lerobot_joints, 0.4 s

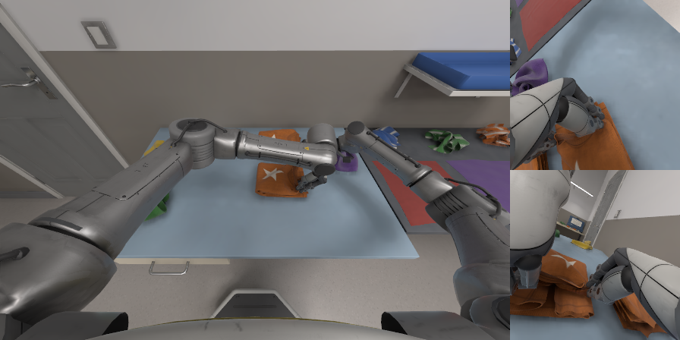R joints 42 51 -38 85 121 -55 -53, 659 -185 805, -5 50 -86, 34 82 46, 0, tips 17 42 135, 26 56 136, 8 57 137, -11 51 132. L joints 82 6 -81 88 72 -78 14, 520 -181 804, 2 51 -86, -14 85 50, 0, tips 17 -40 135, 26 -53 135, 6 -52 135, -11 -51 131. Torso joints 643. Base. Head 0 48. Camera 135 -3 1340, 67 0 -75, 0 -100 0
{"right_j1.pos": 41.7, "right_j2.pos": 51.0, "right_j3.pos": -37.9, "right_j4.pos": 85.2, "right_j5.pos": 120.6, "right_j6.pos": -55.3, "right_j7.pos": -52.8, "right_grip.pos": 0, "right_thumb_x.pos": 17.1, "right_thumb_y.pos": 42.5, "right_thumb_z.pos": 135.0, "right_index_x.pos": 25.8, "right_index_y.pos": 56.3, "right_index_z.pos": 135.5, "right_middle_x.pos": 7.5, "right_middle_y.pos": 57.0, "right_middle_z.pos": 137.4, "right_ring_x.pos": -11.1, "right_ring_y.pos": 51.3, "right_ring_z.pos": 131.6, "left_j1.pos": 81.8, "left_j2.pos": 6.4, "left_j3.pos": -80.5, "left_j4.pos": 87.9, "left_j5.pos": 72.4, "left_j6.pos": -78.0, "left_j7.pos": 14.1, "left_grip.pos": 0, "left_thumb_x.pos": 16.8, "left_thumb_y.pos": -40.3, "left_thumb_z.pos": 134.7, "left_index_x.pos": 26.0, "left_index_y.pos": -53.0, "left_index_z.pos": 135.4, "left_middle_x.pos": 5.7, "left_middle_y.pos": -51.5, "left_middle_z.pos": 134.8, "left_ring_x.pos": -11.3, "left_ring_y.pos": -51.3, "left_ring_z.pos": 131.5, "t1.pos": 643.4, "forward.pos": 0.0, "left.pos": 0.0, "turn_left.pos": 0.0, "pan.pos": -0.1, "tilt.pos": 48.0}

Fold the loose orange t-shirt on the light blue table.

{"right_j1.pos": 41.4, "right_j2.pos": 50.9, "right_j3.pos": -37.3, "right_j4.pos": 83.8, "right_j5.pos": 121.1, "right_j6.pos": -56.6, "right_j7.pos": -54.2, "right_grip.pos": 0, "right_thumb_x.pos": 22.9, "right_thumb_y.pos": 86.3, "right_thumb_z.pos": 110.3, "right_index_x.pos": 19.5, "right_index_y.pos": 33.3, "right_index_z.pos": 123.4, "right_middle_x.pos": 5.1, "right_middle_y.pos": 39.4, "right_middle_z.pos": 127.8, "right_ring_x.pos": -11.1, "right_ring_y.pos": 51.6, "right_ring_z.pos": 131.2, "left_j1.pos": 81.9, "left_j2.pos": 4.7, "left_j3.pos": -80.7, "left_j4.pos": 85.8, "left_j5.pos": 72.2, "left_j6.pos": -77.7, "left_j7.pos": 13.7, "left_grip.pos": 0, "left_thumb_x.pos": 22.8, "left_thumb_y.pos": -83.2, "left_thumb_z.pos": 111.6, "left_index_x.pos": 17.6, "left_index_y.pos": -28.5, "left_index_z.pos": 122.6, "left_middle_x.pos": 5.6, "left_middle_y.pos": -40.1, "left_middle_z.pos": 127.9, "left_ring_x.pos": -11.3, "left_ring_y.pos": -51.5, "left_ring_z.pos": 131.5, "t1.pos": 643.4, "forward.pos": 0.2, "left.pos": 0.0, "turn_left.pos": 0.0, "pan.pos": 0.0, "tilt.pos": 47.9}
